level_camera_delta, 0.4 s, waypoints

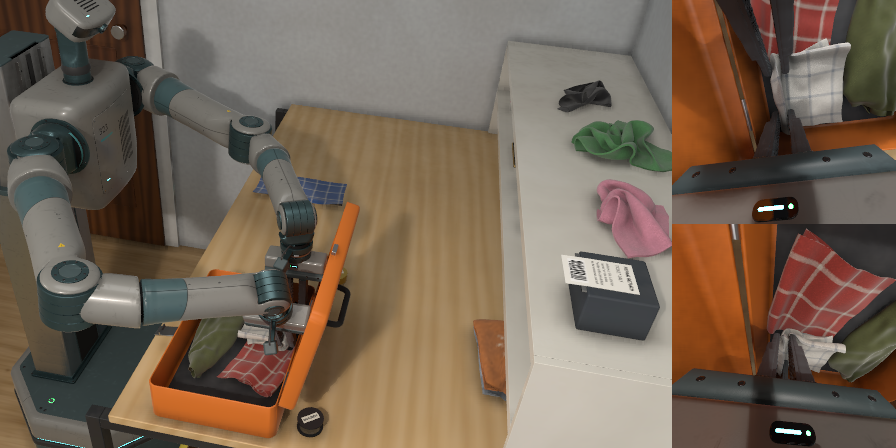R -42 1029 1030, 11 89 44, -98 3 19, 16. L -27 1032 1118, 2 100 -3, -98 2 18, 16. Base. Camera 1068, 4 57 82, 100 -6 0

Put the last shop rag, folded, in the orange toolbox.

R507473501500500495500 L505474496500500495500 B500500500
